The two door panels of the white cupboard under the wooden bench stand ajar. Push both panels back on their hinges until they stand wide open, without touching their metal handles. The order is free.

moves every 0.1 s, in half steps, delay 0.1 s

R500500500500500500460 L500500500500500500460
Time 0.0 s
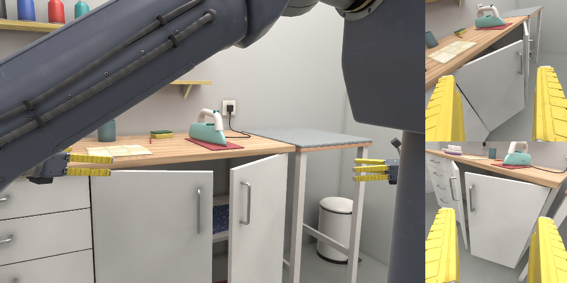C510 R618573529410512542543500591110e679561418 L420549450543519588589509455110e433523321

R492496503501500497460 L504500507497500499460
R482490504501498494460 L511500517494500501460
R461482510502496487500 L522500536488502500500
R440476514504494481460 L534502552484502501500
R424470519506492475460 L542504568479502501460
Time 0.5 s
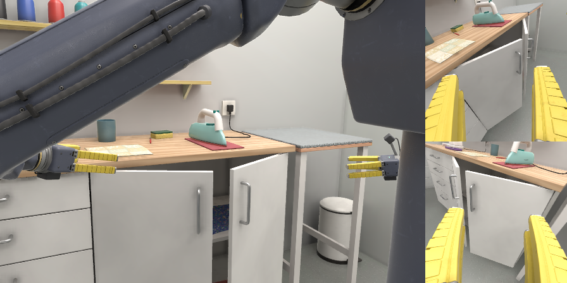C510 R612571531410517541541496591086e680560421 L424550455544524587588507454099e431520324

R414468521505490474460e484482557 L548504574476500503460
R410470523505490474460 L549504578476500503460
R409476521506492475460 L549506575476500503460e469468576
R412480522504492476461 L548508574476498503460e479478579
R411482520504492476500 L547506572477496505461
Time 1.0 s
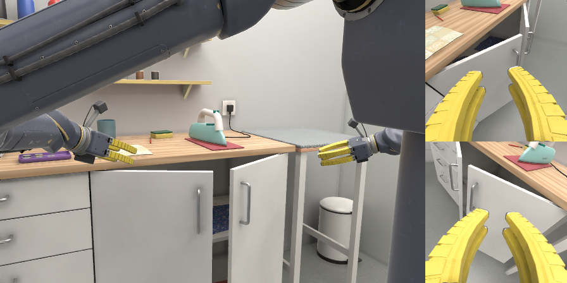C510 R589563536413535535531483594018e675555435 L436551474543542580588499453032e421511341

R412484522506492475500 L545508573479494504500
R409486521506492475500 L548510576477494505500
R406488523505490474500e428472566 L549512578477492505500
R403490523505490474500 L550510580477490505500
R402492524505492474500 L550514577476488503500
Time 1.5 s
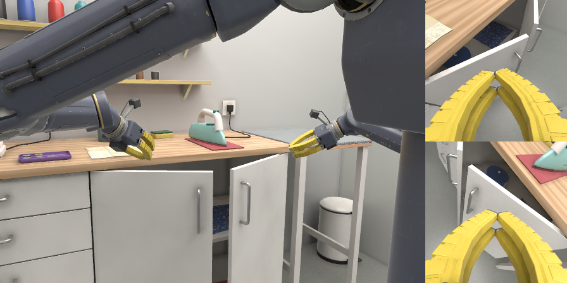C510 R565560542421553530518473595000e660549452 L449554494537559572591493459000e420509364

R403498523505492474500 L549514578474486504500
R403500523505492474500 L549516578475484506500
R404504524506492472500 L549518578477482505500
R404506524506492472500 L549522575477480505500
R405510521505492474500 L549524575476478503500
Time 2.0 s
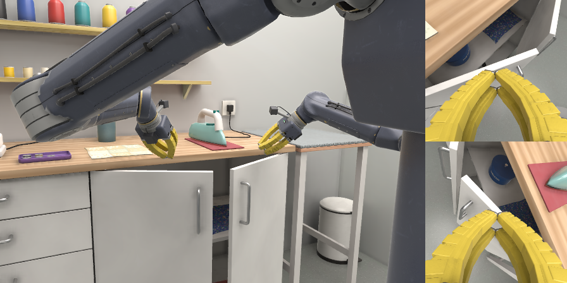C510 R539560549433569527503466594000e636538467 L462558515526575561596489473000e428513392

R411514520506492475500 L546526570476478503500
R418520520506492475500 L543528565476478503500
R426524518506492475500 L536528558479478504500
R440526514505494478500 L529526546483482503500
R457524510504496483500 L523524533485486502500
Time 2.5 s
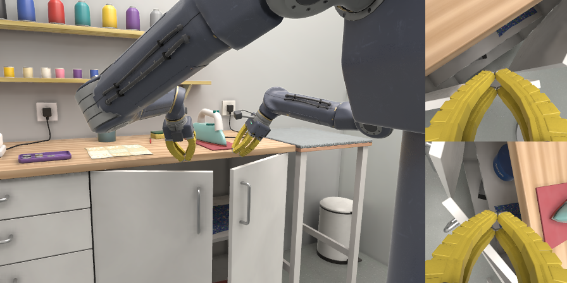C510 R517565554448582526487463592000e608522475 L473566532513587548599488495000e443513418

R474520507503496489500 L515520521489490502500
R486514504503498493500 L508512514494492501500
hold
hold
hold
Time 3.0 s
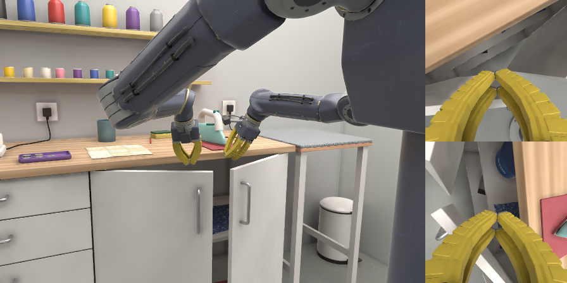C510 R512568556454585526483462591000e596514475 L476569536509590543599489503000e451512427

hold
R497514502 L499516503
R496526505 L500534504
R494536506 L500550507
R494538506 L500552507
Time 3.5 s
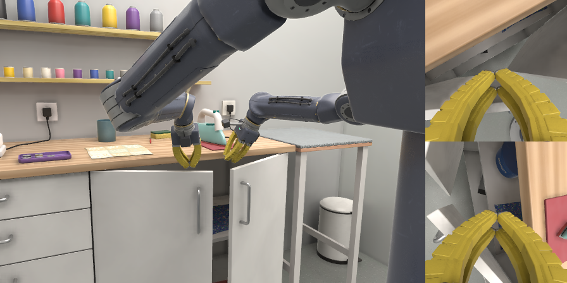C510 R511572556454585526483462591000e594513475 L476574537509590543599489503000e452514428

R497532502501500497500 L500544500
R501522494 L504528491
R516510483502498496500 L507512477501498502500
R530506472504498495500 L507504465499498503500e482516471
R543502459504498495500 L507504451499498503500
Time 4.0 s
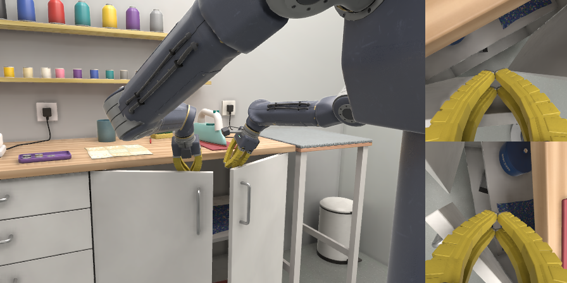C510 R513578554456586527481462590000e592514473 L477582535508590543599490503000e454518426

R554502447504498495500 L504502439500498504500
R567502442503498493500e600572483 L504502427500496504500
R578502440504496491500 L503502418499496506500
R586502442504496491500 L497502412499496506500
R590502444504496491500 L493502410
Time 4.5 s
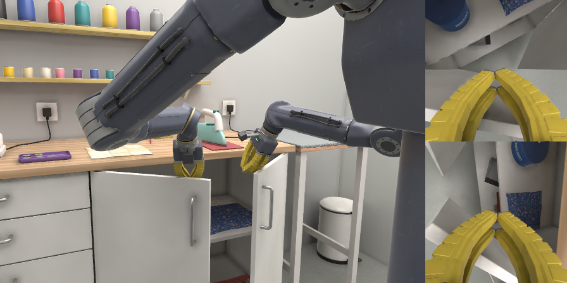C510 R529578540461587530477459588000e616533469 L478582516502590543600494506000e445521413

R596504450502496492500 L486502410498498504500
R598504458502496492500 L482502410499496506500
R604504466502496492500e598516484 L475502410499496506500
R604502471504496491500 L469504409498496504500
R608502477503496489500 L463502410496496505500
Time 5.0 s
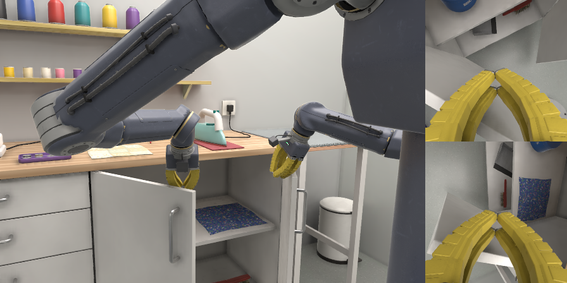C510 R555579529466588532471458586000e642543462 L473582492497590543600499509000e433520395

R610502483501496490500 L457500412
R611502492502496492500 L450500416498498504500
R609502498502496492500 L445500416498496504500
R604502504502496492500 L445498423499496506500
R598502510500498493500 L442498430498496504500
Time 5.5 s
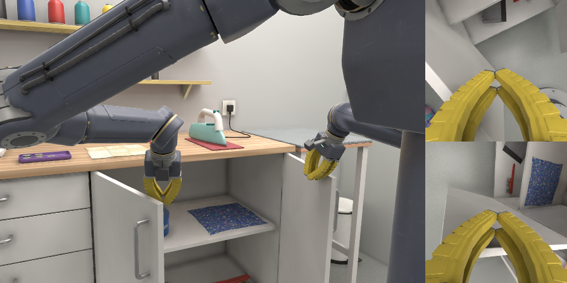C510 R583579525472590534465458584000e667542457 L460582470492591541599503512000e423513374

R592502516500498493500 L440500438498498504500
R586502517500498493500 L440500445498498504500
R579502521503498493500 L443500451498498504500
R573502523501498494500 L446498456498498504500
R563502522501496494500 L448498462498498504500
